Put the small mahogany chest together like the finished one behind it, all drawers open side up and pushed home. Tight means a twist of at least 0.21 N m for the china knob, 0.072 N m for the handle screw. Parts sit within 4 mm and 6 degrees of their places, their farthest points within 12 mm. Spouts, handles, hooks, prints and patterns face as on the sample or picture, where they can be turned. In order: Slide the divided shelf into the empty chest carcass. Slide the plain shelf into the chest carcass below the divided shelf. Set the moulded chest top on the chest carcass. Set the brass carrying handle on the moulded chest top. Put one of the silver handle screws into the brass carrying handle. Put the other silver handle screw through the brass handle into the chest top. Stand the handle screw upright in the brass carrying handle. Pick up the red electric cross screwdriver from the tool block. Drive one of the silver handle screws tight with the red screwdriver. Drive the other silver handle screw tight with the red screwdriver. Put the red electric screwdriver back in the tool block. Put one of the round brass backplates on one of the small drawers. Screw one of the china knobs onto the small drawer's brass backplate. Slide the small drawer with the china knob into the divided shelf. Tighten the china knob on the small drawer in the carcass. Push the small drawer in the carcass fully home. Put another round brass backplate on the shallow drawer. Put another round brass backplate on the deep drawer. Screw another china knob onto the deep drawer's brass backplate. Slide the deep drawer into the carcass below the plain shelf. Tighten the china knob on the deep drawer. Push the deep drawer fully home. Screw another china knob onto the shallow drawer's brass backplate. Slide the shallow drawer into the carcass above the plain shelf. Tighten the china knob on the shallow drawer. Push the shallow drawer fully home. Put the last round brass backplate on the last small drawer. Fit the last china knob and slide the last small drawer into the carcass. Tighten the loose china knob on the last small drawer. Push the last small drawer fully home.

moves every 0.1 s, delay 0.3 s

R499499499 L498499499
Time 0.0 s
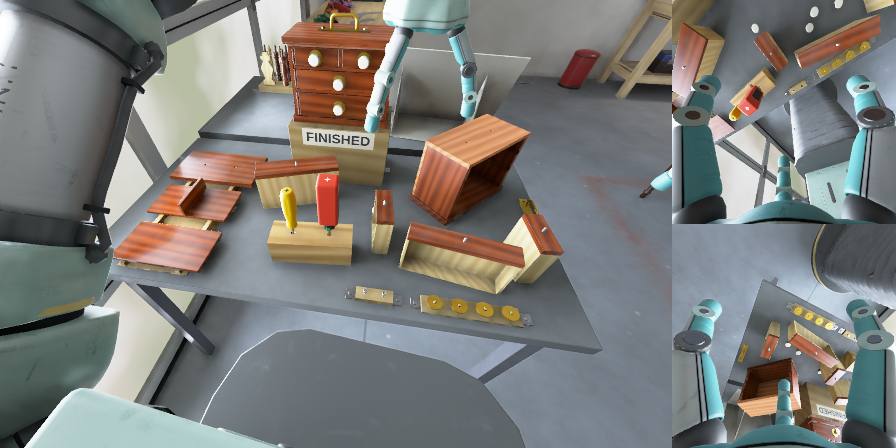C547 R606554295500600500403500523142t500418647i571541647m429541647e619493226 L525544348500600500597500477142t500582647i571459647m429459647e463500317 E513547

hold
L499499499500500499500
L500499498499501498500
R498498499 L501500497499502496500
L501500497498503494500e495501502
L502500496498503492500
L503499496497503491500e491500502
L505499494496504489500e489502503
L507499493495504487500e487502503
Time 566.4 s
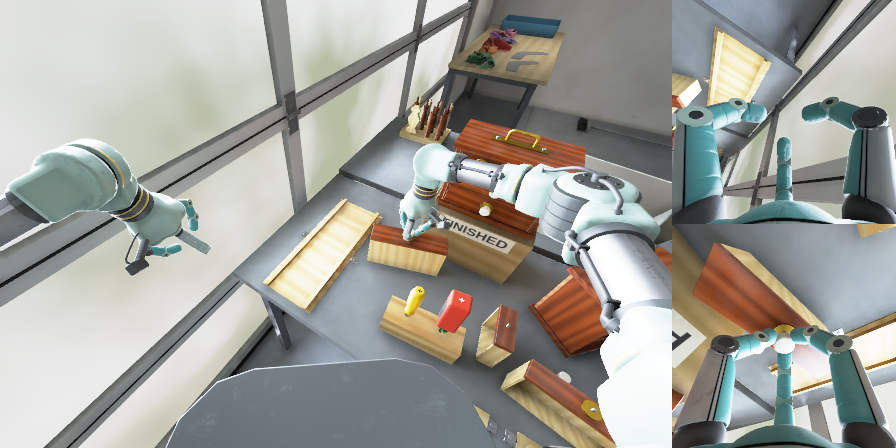C547 R553649377500600501406500535018t500483645i515508645m485509645e590570319 L424613340512595529415525454043t500530632i526486632m475485632e367572275 E496547

R500502498500566500500
R500502498500566500500
R500502498500566501500
R501502498500566501500
R501502498500565501500e493493504
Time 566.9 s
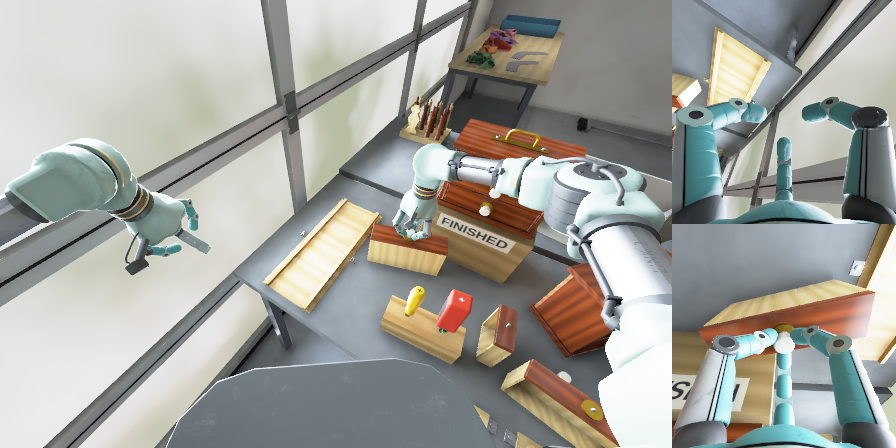C547 R553649377500600501465499594018t500483645i515508645m485509645e589566320 L424613340512595529415525454043t500530632i526486632m475485632e367572275 E496547

R500502498500565501500
R500502498500566501500
R500502498500566501500
R500502499499566501500
R500502499499566500500e488491504
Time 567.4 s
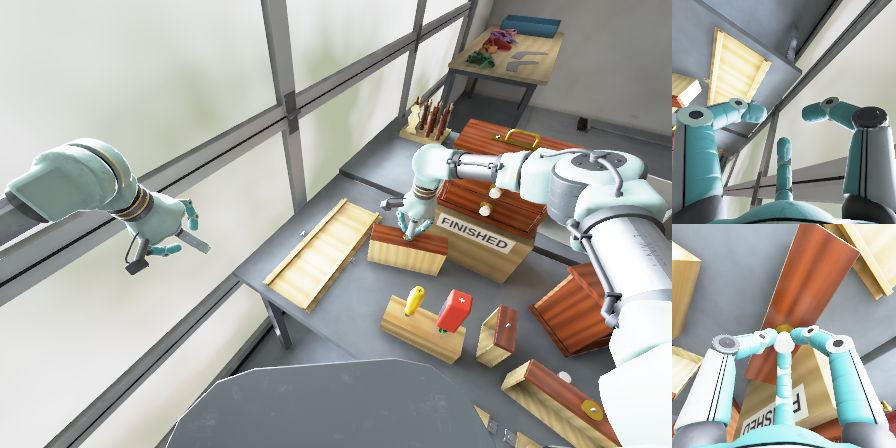C547 R553649377500600501555499584018t500483645i515508645m485509645e588562321 L424613340512595529415525454043t500530632i526486632m475485632e367572275 E496547

R500502498499566500500
R501502498500562500500
R501501498500545500500
R501500498
hold
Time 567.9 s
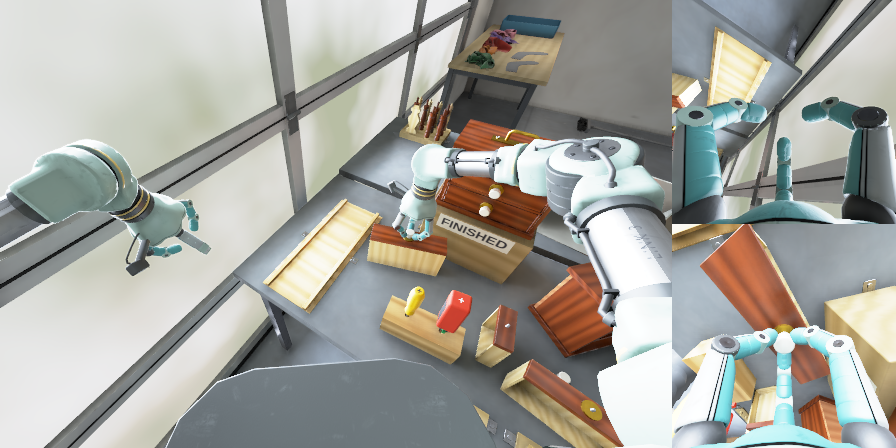C547 R553650377500600500600500495018t500483645i515508645m485509645e585558322 L424614340512595529415525454043t500530632i526486632m475485632e367573275 E496547

R501500498500502500500
Ri480491489m517487489
hold
hold
Rt500507496i490495495m509493495
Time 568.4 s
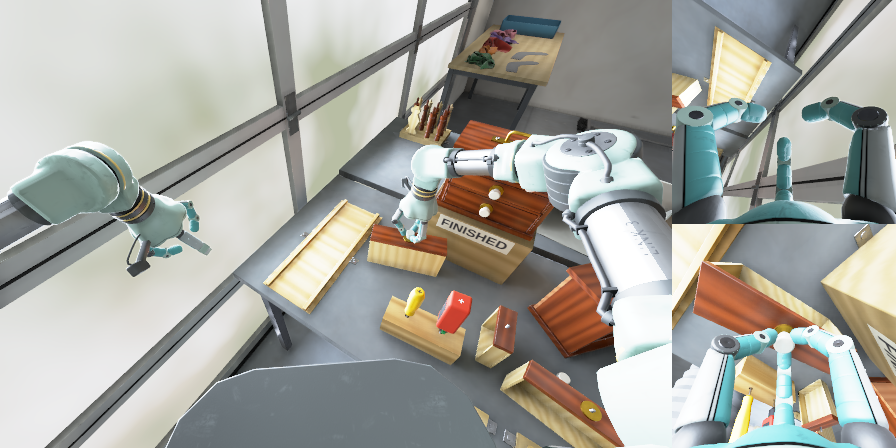C547 R553650377500600500596500474018t500483645i515508645m485509645e585557322 L424614339512595529415525454043t500530632i526486632m475485632e367573274 E496547

Rt500501500i499500500m501500500
Rt500499500i501501500m499501500
Rt500498500i502501500m498501500
Rt500496500i503502500m497501500
Rm497502500
Rm498501500
R500498499t500498500i502502500m498501500
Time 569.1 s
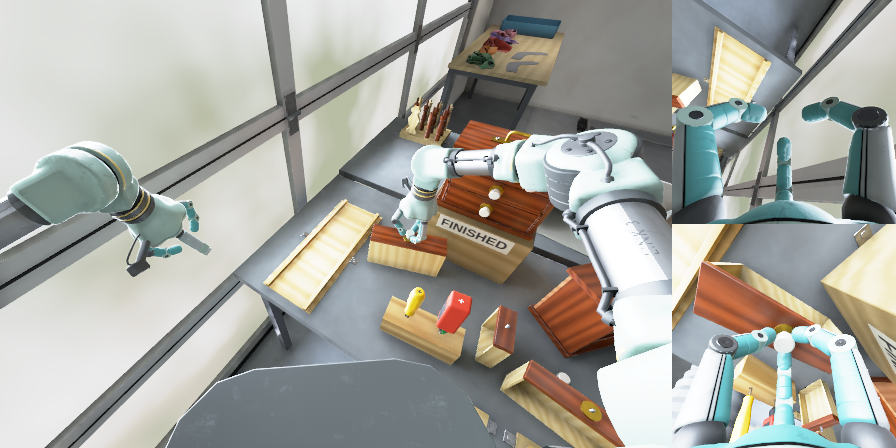C548 R553650377500600500596500474024t500480646i518509646m483510645e585557322 L424614339512595529415525454043t500530632i526486632m475485632e367573274 E496547

Rt500497500m498501501
Ri502502501m497501501
hold
Rt500499501
hold
hold
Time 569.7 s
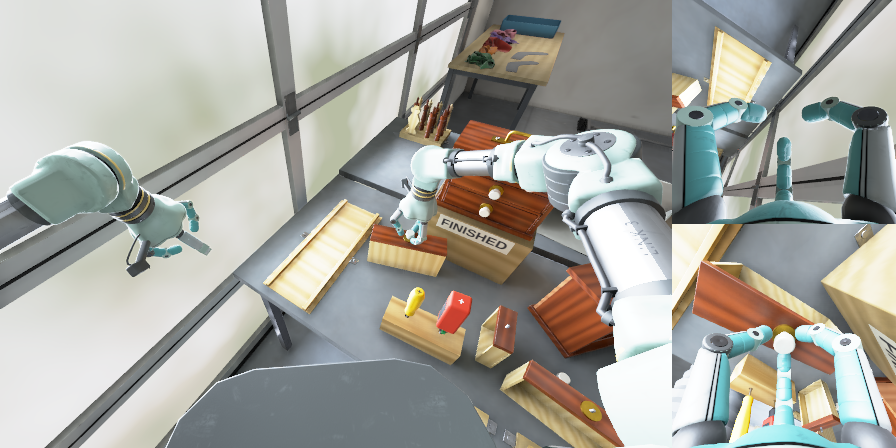C548 R553650377500600500597500474034t500475647i522513647m479512646e585557322 L424614339512595529415525454043t500530632i526486632m475485632e367573274 E496547

R501498499497493502500
R501498500491479504500
R502498501486468507500
R501499502484463508500
R501498501486466509500
R500499499490476507500
hold
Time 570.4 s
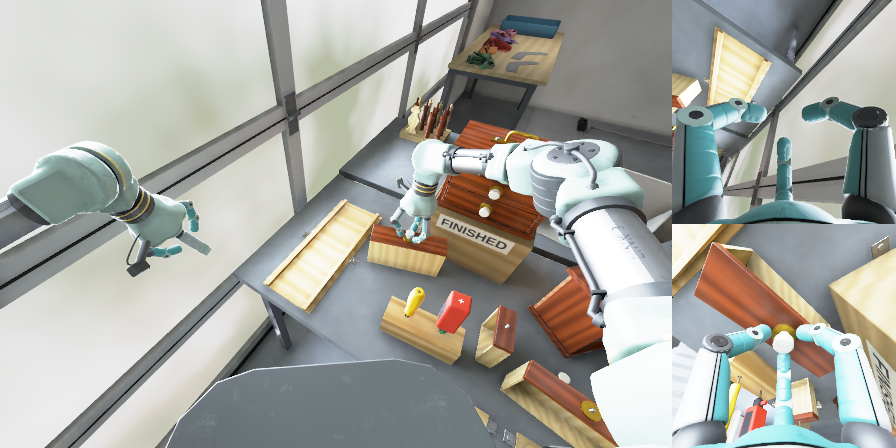C547 R553650377496599487600504502034t500475647i522513647m478512646e580564324 L424614339512595529415525454043t500530632i526486632m475485632e367573274 E496547

hold
hold
hold
hold
hold
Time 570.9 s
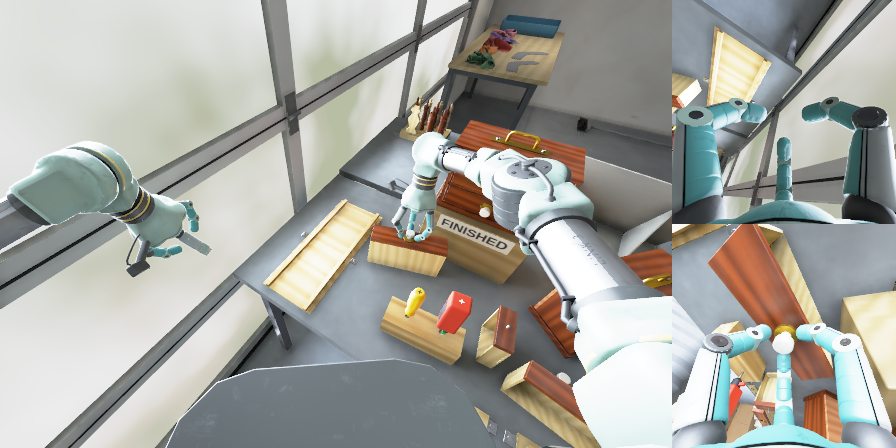C548 R553650377494597477597512522034t500475647i522513647m478512646e572569325 L424614339512595529415525454043t500530632i526486632m475485632e367573274 E496547

hold
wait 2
R500498497t500509500i492496500m507496501
Rt500504499i495497499m504498499
Rt500515493i482489490m518490491
Rt500505500i495497500m501500500
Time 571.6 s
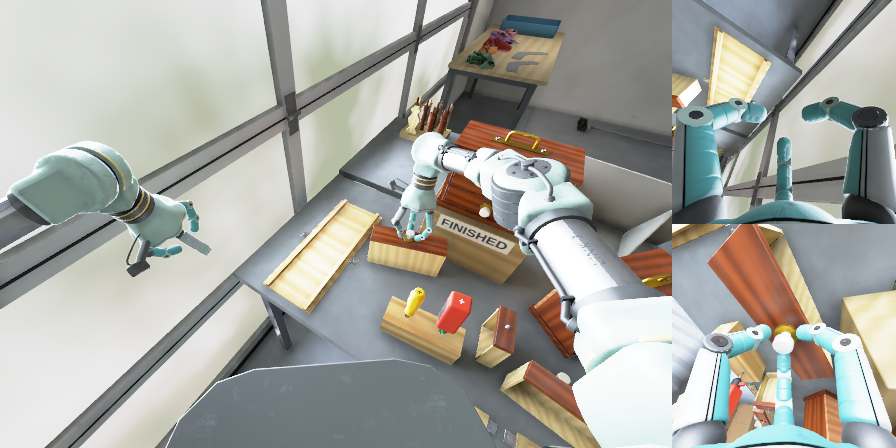C548 R553650377494597477597511522031t500477647i520512647m479512647e572569325 L424614339512595529415525454043t500530632i526486632m475485632e367573274 E496547

Rt500501500i497499499m503499499
Rt500513493i481490489m518489489
Rt500525484i468482474m532481475
Rt500521488i472484480m527484481
Rm527484481
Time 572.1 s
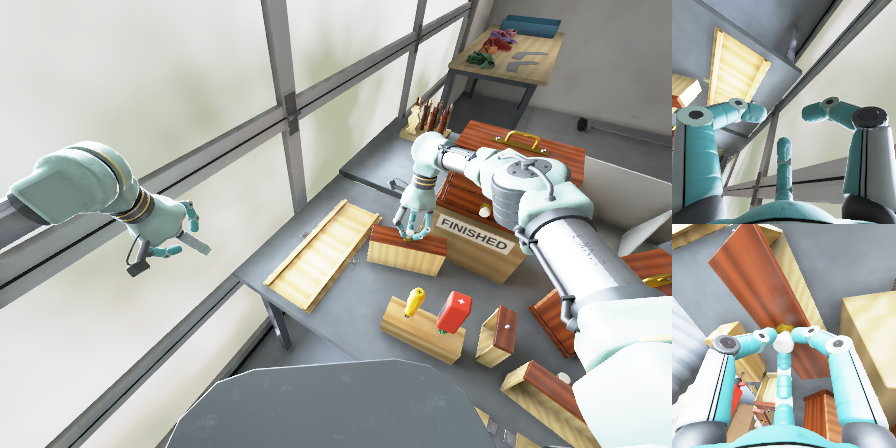C548 R553650377494597477597511522019t500483645i515509646m484509645e572569325 L424614339512595529415525454043t500530632i526486632m475485632e367573274 E496547

Rt500521488i472484480
Ri472484479m528483480
Rt500522487i471483478m529483479
Ri470483477m529483478
Rt500523486i470483476m530482477
Rt500524485i469483475
Ri468482475m531482476
Rt500525485i468482474m532481475
Rt500525484i467481473m532481474
R501497497i467481472m533480473
Rt500526483i466481471
Rt500527483m534480472
Rt500527482i465480470m534480471
Rt500528482i465480469m535479470
R500493497i464480468
R500487497
R500479497
R501473497
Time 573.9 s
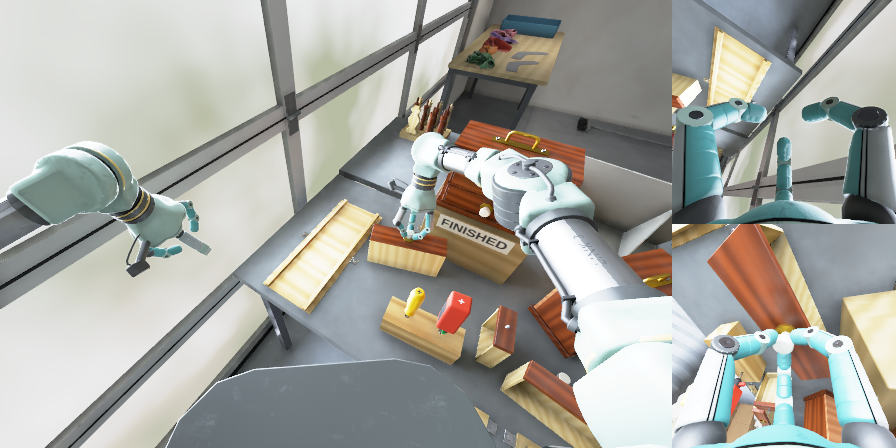C548 R553650377494597477597511522017t500484645i514509645m485509645e572569325 L424614339512595529415525454043t500530632i526486632m475485632e367573274 E496547

R501473498
R501481498
hold
R500496497
hold
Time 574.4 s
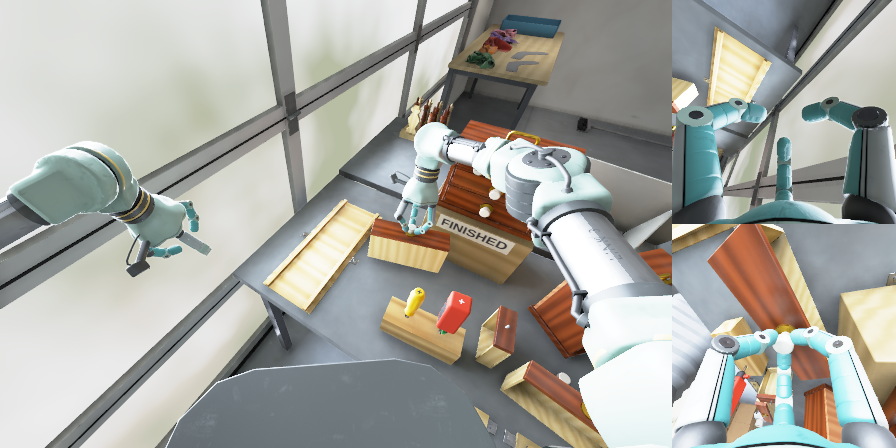C548 R553641377494597477597511522017t500484645i514509645m485509645e576563325 L424614339512595529415525454043t500530632i526486632m475485632e367573274 E496547

hold
hold
R501488490
R501477481
R503464470
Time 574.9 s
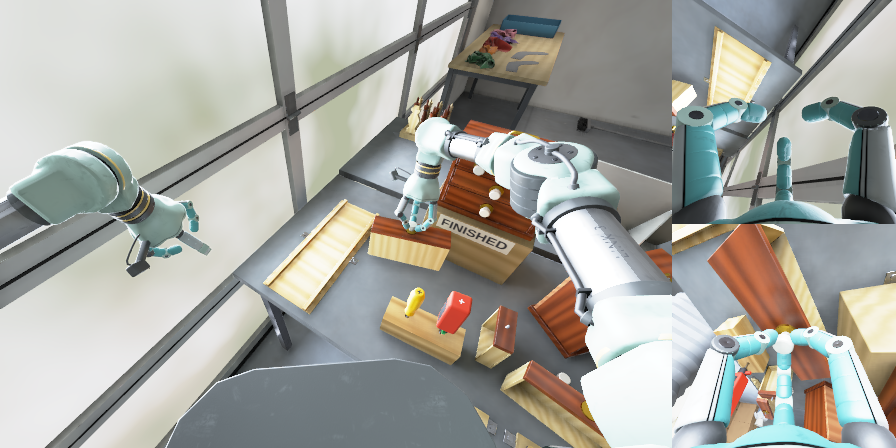C548 R553641377494597477597511522017t500484645i514509645m485509645e576563325 L424614339512595529415525454043t500530632i526486632m475485632e367573274 E496547

R504457463
R505452458
R505451457
R507451457
R509451458
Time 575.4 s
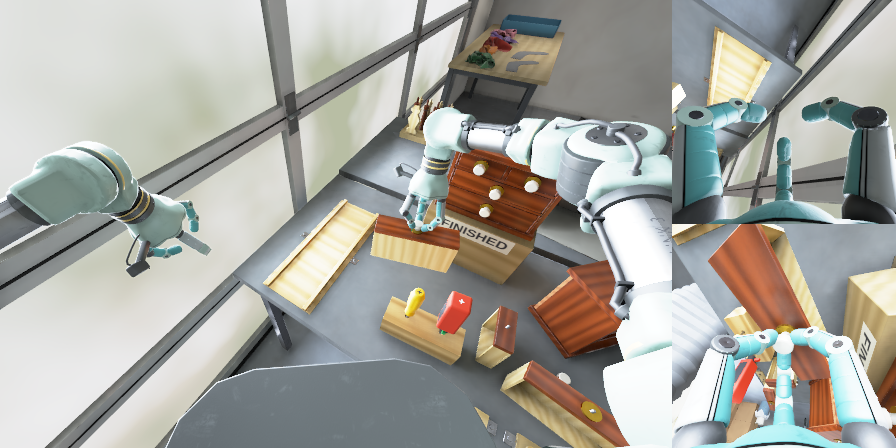C548 R553628366494597478597511522017t500484645i514509645m485509645e591551319 L424614339512595529415525454043t500530632i526486632m475485632e367573274 E496547

R512450459
R516450462
R523449472
R527450487
R527457510e501486493
